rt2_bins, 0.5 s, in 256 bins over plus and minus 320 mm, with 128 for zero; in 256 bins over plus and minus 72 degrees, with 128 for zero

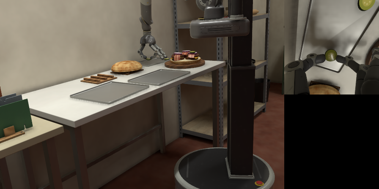R 485 -467 891, 1 0 -100, -96 28 -1, 29, tips 0 -29 158, 30 122 159, 0 22 161, -30 122 159. Base. Camera 135 1706 1252, 18 -94 -28, -98 -17 -8

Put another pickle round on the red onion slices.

0 128 128 117 128 128 128 208 128 128 128 128 129 128 128 129 128 128 129 128 128 128 128
